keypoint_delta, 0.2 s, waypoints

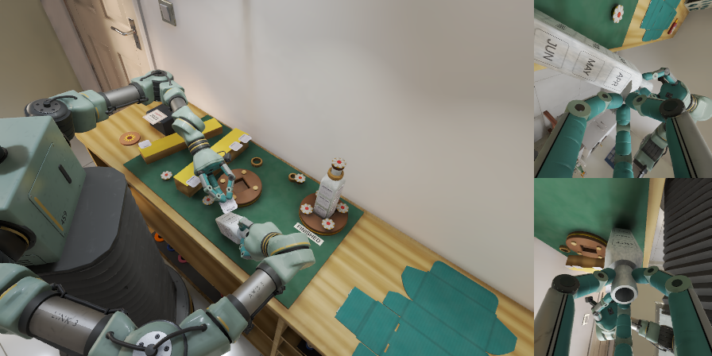R -23 703 416, -39 70 59, -92 -24 -32, 23, tips 0 -18 146, 16 11 146, -17 12 146. L -95 693 530, 48 49 -72, 85 -45 26, 3, tips 0 11 146, 8 -4 146, -8 -4 145. Base. Camera 898, 3 75 66, 100 -4 0

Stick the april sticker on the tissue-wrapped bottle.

R500500500485497496513504505t502518492i476485485m526487484 L512509482500485492509481493t500498499i497502498m502500499 B500500500
